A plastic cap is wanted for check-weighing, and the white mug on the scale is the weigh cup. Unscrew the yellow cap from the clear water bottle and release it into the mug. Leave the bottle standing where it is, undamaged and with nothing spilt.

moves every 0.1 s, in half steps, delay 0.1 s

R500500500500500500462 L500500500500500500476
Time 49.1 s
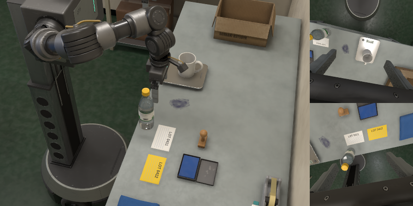C548 R509770508500600500472500404110e452696484 L501753604500600500528500596110e479662666

R490498488501502497500e481494489 L498508497498494504500
R472498468503506493500e449486473 L495520489494488509500e547524515
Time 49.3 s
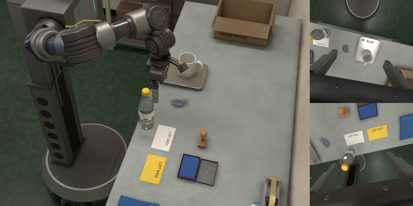C548 R509770508500600500472500404108e452696484 L501753604500600500528500596098e479662666

R450496444505512490500e409482454 L493532481487480513500e571538521
R434494426507514486500e382488442 L489540476485474517500
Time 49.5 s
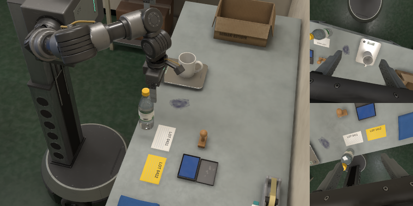C548 R505770505503600501470502405079e448695482 L501755603496600497523503597086e482664667

R424494415508516483500e365500437 L490542473483470518500
R421494413510516482500e361514439 L489544472484470520500
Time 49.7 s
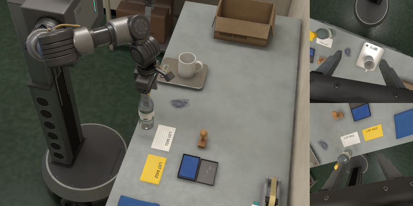C548 R497769495510599504464507407072e430694474 L499760600489599490510511599086e493670670

R421496413510518482500e360528445 L490542473482470521500
R422498415510518482500e363538453 L491542475481470519500
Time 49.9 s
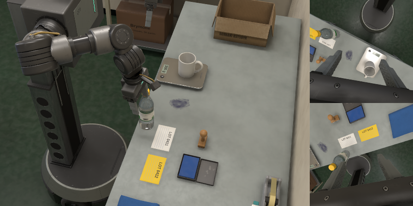C548 R488769486517598506459513410072e416696468 L498765597484597483499517599086e499675671

R421504418511518481500e360558456 L494544475481470519500
R420508420513518480500e362572463 L493544474481470519500
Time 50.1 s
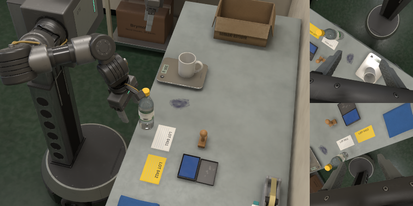C548 R481769478524597509454519413072e402702464 L498769594480595475487522597086e505680673

R430512435513514482500e386572474 L492536477485474517500
R448514455510510486500e419568481 L494524483489482512500
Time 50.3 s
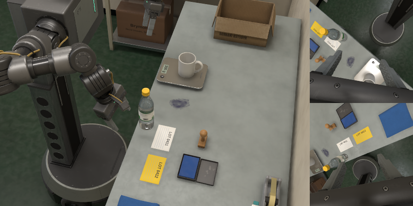C548 R473770471531594512452527417072e389710461 L497773592476592468476526594086e510684675

R464514473506506491500 L498518489494488509500
R470514479506506491500 L500516493493490507500
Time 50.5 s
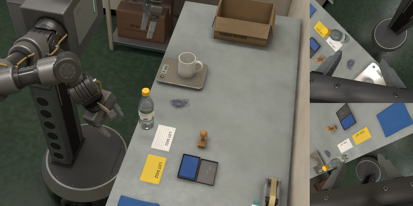C548 R470771469535593514451531418072e386713460 L496774590476591466473528592086e511686675

R473514480506506491500e467586481 L500516493493488507500
R471516481506506491500e470582486 L499514491494490506500
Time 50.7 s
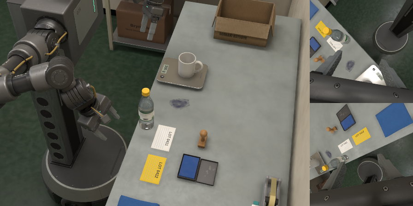C548 R467773467538591515451534420072e382721458 L496776590474589462469529590086e513688676

R476518489505504492500e472560494 L496512491496490505500
R482522502506502494500e469536501 L497512492496492505500
